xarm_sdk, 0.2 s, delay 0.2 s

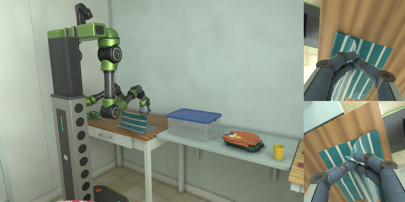R 446 -184 919, 3 0 -100, -96 28 -3, 0, tips 0 -6 141, 12 7 143, -12 6 144. L 449 106 919, 3 0 -100, 98 19 3, 0, tips 0 6 145, 12 -4 147, -12 -5 147. Base. Camera -864 -1376 1400, 75 64 -20, 65 -76 -2
right.set_servo_cartesian([446.4, -183.7, 918.9, -178.2, 0.3, -106.3])
right.set_gripper_position(0)
right.move_thumb(0.0, -5.9, 141.5)
right.move_index(11.5, 6.6, 143.3)
right.move_middle(-11.5, 6.3, 143.9)
left.set_servo_cartesian([448.7, 105.7, 918.6, 178.5, 0.6, 101.2])
left.set_gripper_position(0)
left.move_thumb(0.0, 6.2, 145.5)
left.move_index(11.5, -4.3, 146.7)
left.move_middle(-11.5, -5.1, 147.2)
base.move(0.0, 0.0, 0.0)

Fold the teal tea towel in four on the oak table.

right.set_servo_cartesian([494.5, -184.6, 869.2, -178.3, 0.3, -106.3])
right.set_gripper_position(2)
right.move_thumb(0.0, 10.4, 131.8)
right.move_index(11.5, -6.1, 137.3)
right.move_middle(-11.5, -7.3, 137.4)
left.set_servo_cartesian([496.6, 105.6, 868.9, 178.5, 0.6, 101.2])
left.move_thumb(0.0, -20.8, 129.1)
left.move_index(11.5, 16.6, 135.2)
left.move_middle(-11.5, 17.1, 135.4)
base.move(0.0, 0.1, 0.0)
